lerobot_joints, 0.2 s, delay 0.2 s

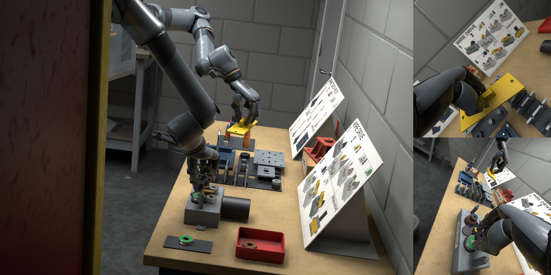R joints 107 59 -143 96 -156 -31 -119, 498 -192 959, 3 11 -99, 24 96 12, 17, tips 16 27 124, 25 61 125, 6 60 124, -13 42 57. L joints 49 84 -72 136 33 -59 80, 506 192 1045, 0 0 -100, -100 5 0, 7, tips 17 -34 123, 24 -57 125, 6 -57 124, -14 -43 56. Torso joints 774. Base. Camera 928 -1528 1534, -29 91 -30, 94 33 10
{"right_j1.pos": 106.9, "right_j2.pos": 58.6, "right_j3.pos": -143.0, "right_j4.pos": 95.7, "right_j5.pos": -156.1, "right_j6.pos": -31.0, "right_j7.pos": -118.5, "right_grip.pos": 18, "right_thumb_x.pos": 16.3, "right_thumb_y.pos": 26.6, "right_thumb_z.pos": 123.7, "right_index_x.pos": 24.7, "right_index_y.pos": 60.7, "right_index_z.pos": 125.0, "right_middle_x.pos": 5.6, "right_middle_y.pos": 60.2, "right_middle_z.pos": 124.4, "right_ring_x.pos": -13.5, "right_ring_y.pos": 42.0, "right_ring_z.pos": 57.3, "left_j1.pos": 49.4, "left_j2.pos": 83.7, "left_j3.pos": -72.0, "left_j4.pos": 136.2, "left_j5.pos": 33.1, "left_j6.pos": -59.4, "left_j7.pos": 80.5, "left_grip.pos": 7, "left_thumb_x.pos": 17.2, "left_thumb_y.pos": -33.6, "left_thumb_z.pos": 122.9, "left_index_x.pos": 24.4, "left_index_y.pos": -57.4, "left_index_z.pos": 124.9, "left_middle_x.pos": 5.6, "left_middle_y.pos": -57.0, "left_middle_z.pos": 124.4, "left_ring_x.pos": -13.6, "left_ring_y.pos": -43.3, "left_ring_z.pos": 55.8, "t1.pos": 773.6, "forward.pos": 0.0, "left.pos": 0.0, "turn_left.pos": 0.0}

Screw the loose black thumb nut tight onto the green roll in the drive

{"right_j1.pos": 104.9, "right_j2.pos": 58.2, "right_j3.pos": -142.1, "right_j4.pos": 94.6, "right_j5.pos": -156.0, "right_j6.pos": -30.8, "right_j7.pos": -119.3, "right_grip.pos": 3, "right_thumb_x.pos": 18.4, "right_thumb_y.pos": 44.2, "right_thumb_z.pos": 119.1, "right_index_x.pos": 23.7, "right_index_y.pos": 51.0, "right_index_z.pos": 122.0, "right_middle_x.pos": 5.6, "right_middle_y.pos": 53.5, "right_middle_z.pos": 121.7, "right_ring_x.pos": -13.2, "right_ring_y.pos": 41.2, "right_ring_z.pos": 57.9, "left_j1.pos": 49.5, "left_j2.pos": 83.7, "left_j3.pos": -72.0, "left_j4.pos": 136.1, "left_j5.pos": 33.1, "left_j6.pos": -59.5, "left_j7.pos": 80.5, "left_grip.pos": 0, "left_thumb_x.pos": 23.7, "left_thumb_y.pos": -71.6, "left_thumb_z.pos": 102.9, "left_index_x.pos": 22.4, "left_index_y.pos": -31.6, "left_index_z.pos": 111.0, "left_middle_x.pos": 5.6, "left_middle_y.pos": -38.0, "left_middle_z.pos": 113.4, "left_ring_x.pos": -13.4, "left_ring_y.pos": -43.4, "left_ring_z.pos": 55.8, "t1.pos": 773.6, "forward.pos": 0.0, "left.pos": 0.0, "turn_left.pos": 0.0}
